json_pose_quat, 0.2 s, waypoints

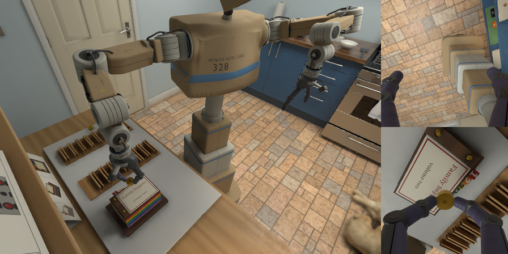R 302 -557 154, 0 1 -100, -64 -77 -1, 22, tips 0 -18 146, 0 20 146. L 321 217 266, -3 -1 -100, 0 -100 1, 126, tips 0 72 146, 0 -71 147. Base. Camera 759 -580 786, -65 37 -67, 47 88 4
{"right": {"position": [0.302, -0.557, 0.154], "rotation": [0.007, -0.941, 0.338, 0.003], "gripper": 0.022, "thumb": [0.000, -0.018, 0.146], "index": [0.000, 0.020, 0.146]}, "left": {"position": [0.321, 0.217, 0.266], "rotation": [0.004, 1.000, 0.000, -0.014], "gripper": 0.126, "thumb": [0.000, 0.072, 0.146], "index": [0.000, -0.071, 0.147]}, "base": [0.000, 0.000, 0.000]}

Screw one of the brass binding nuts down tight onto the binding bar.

{"right": {"position": [0.313, -0.603, 0.162], "rotation": [-0.001, -0.930, 0.367, 0.001], "gripper": 0.007, "thumb": [0.000, -0.010, 0.143], "index": [0.000, 0.008, 0.143]}, "left": {"position": [0.322, 0.217, 0.266], "rotation": [0.003, 1.000, 0.000, -0.014]}}
